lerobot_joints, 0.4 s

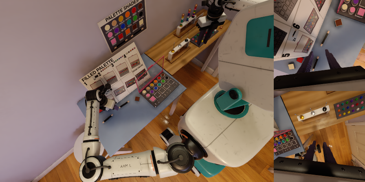R joints 120 67 -98 107 -72 105 -114, 400 -340 232, 0 1 -100, -41 -91 0, 30. L joints 90 64 -90 96 93 -84 -26, 483 342 80, 5 -10 -99, -85 -53 1, 50. Torso joints 274. Base. Camera 115 289 857, 41 -16 -90, -60 -79 -13
{"right_j1.pos": 120.2, "right_j2.pos": 67.0, "right_j3.pos": -98.3, "right_j4.pos": 107.2, "right_j5.pos": -72.5, "right_j6.pos": 104.9, "right_j7.pos": -113.8, "right_grip.pos": 23, "left_j1.pos": 89.6, "left_j2.pos": 63.6, "left_j3.pos": -89.8, "left_j4.pos": 95.7, "left_j5.pos": 93.1, "left_j6.pos": -84.4, "left_j7.pos": -25.9, "left_grip.pos": 39, "t1.pos": 274.4, "forward.pos": 0.0, "left.pos": 0.0, "turn_left.pos": 0.0}

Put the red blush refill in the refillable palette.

{"right_j1.pos": 120.0, "right_j2.pos": 67.0, "right_j3.pos": -98.4, "right_j4.pos": 107.3, "right_j5.pos": -72.6, "right_j6.pos": 104.7, "right_j7.pos": -113.8, "right_grip.pos": 23, "left_j1.pos": 89.3, "left_j2.pos": 58.3, "left_j3.pos": -90.2, "left_j4.pos": 68.7, "left_j5.pos": 97.3, "left_j6.pos": -86.6, "left_j7.pos": -72.0, "left_grip.pos": 39, "t1.pos": 275.6, "forward.pos": -0.1, "left.pos": 0.0, "turn_left.pos": 0.0}
